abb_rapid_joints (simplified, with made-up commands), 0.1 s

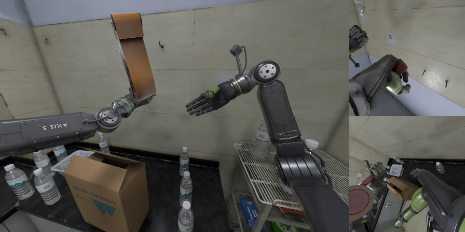R joints 83 40 -22 89 97 -97 93, 483 -166 1379, -14 94 -30, 88 -2 -48, 96, tips 15 -31 112, 21 124 112, 4 124 114, -13 124 110, -29 119 90. L joints 118 27 -108 91 -30 -33 10, 646 3 1435, 75 -3 66, -20 94 27, 0, tips 3 -20 122, 19 -30 92, 5 -37 66, -9 -32 63, -20 -32 61. Torso joints 471. Base. Head -13 21. Camera 116 -22 1480, 91 -20 -35, -22 -98 0
T_ROB_R: MoveAbsJ [83.3,40.2,-21.8,89.2,96.6,-97.1,93.2], v10, fine, tool0;
T_ROB_R: g_MoveTo 96.0;
T_ROB_R: Set_thumb [14.8,-30.5,112.0];
T_ROB_R: Set_index [20.9,124.0,111.9];
T_ROB_R: Set_middle [4.1,124.2,113.6];
T_ROB_R: Set_ring [-13.0,124.3,110.2];
T_ROB_R: Set_little [-28.8,119.3,90.1];
T_ROB_L: MoveAbsJ [118.2,26.9,-108.1,91.2,-29.6,-32.6,10.0], v10, fine, tool0;
T_ROB_L: g_MoveTo 0.0;
T_ROB_L: Set_thumb [2.9,-20.5,122.2];
T_ROB_L: Set_index [19.1,-29.8,92.3];
T_ROB_L: Set_middle [5.2,-36.7,66.4];
T_ROB_L: Set_ring [-9.3,-32.2,62.8];
T_ROB_L: Set_little [-19.8,-31.8,61.4];
Set_torso [471.4];
Set_base [0.0,0.0,0.0];
Set_head [-12.5,20.6];

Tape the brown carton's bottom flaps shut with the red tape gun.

T_ROB_R: MoveAbsJ [83.2,40.2,-21.8,89.3,96.6,-97.1,93.2], v10, fine, tool0;
T_ROB_R: Set_thumb [14.8,-30.4,112.0];
T_ROB_R: Set_index [20.9,124.0,112.0];
T_ROB_R: Set_middle [4.1,124.3,113.0];
T_ROB_R: Set_ring [-13.0,124.3,110.1];
T_ROB_R: Set_little [-29.1,121.1,89.0];
T_ROB_L: MoveAbsJ [119.8,30.1,-108.3,88.5,-37.9,-30.8,8.5], v400, fine, tool0;
T_ROB_L: Set_thumb [3.0,-21.1,122.2];
T_ROB_L: Set_index [19.0,-29.4,91.8];
T_ROB_L: Set_middle [5.0,-39.7,60.8];
T_ROB_L: Set_ring [-10.1,-34.7,57.3];
T_ROB_L: Set_little [-18.7,-32.9,59.3];
Set_base [0.1,0.2,0.0];
